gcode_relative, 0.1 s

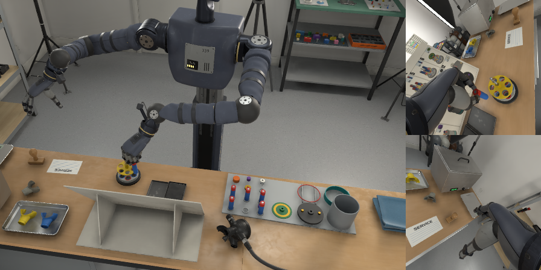R 440 -541 234, 0 0 -100, 65 -76 0, 96, tips 15 -12 123, 21 106 124, 4 106 125, -13 107 122, -28 104 102. L 517 -139 135, 0 0 -100, -76 65 1, 4, tips 15 -34 124, 16 -62 125, 6 -45 63, -10 -43 56, -22 -41 51. Base. Camera 1375 335 1112, -73 -18 -66, -26 96 3

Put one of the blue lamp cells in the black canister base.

T2 G91 G1 X-0.4 Y-11.4 Z-0.6 A0.0 B0.0 C0.0 S0.0
